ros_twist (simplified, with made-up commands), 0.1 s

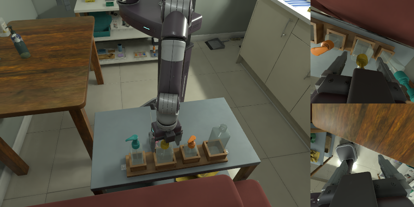R 345 -405 370, 0 0 -100, 0 -100 0, 94. L 453 513 135, 1 1 -100, 90 -43 1, 89. Camera 765 790 789, -48 -51 -72, -73 68 0

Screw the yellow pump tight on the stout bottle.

right_twist: {linear: {x: 0.000, y: 0.000, z: 0.000}, angular: {x: 0.00, y: 0.00, z: 0.00}}
right_gripper: {position: 0.094}
left_twist: {linear: {x: 0.000, y: 0.000, z: 0.000}, angular: {x: -0.02, y: -0.02, z: 2.22}}
left_gripper: {position: 0.089}
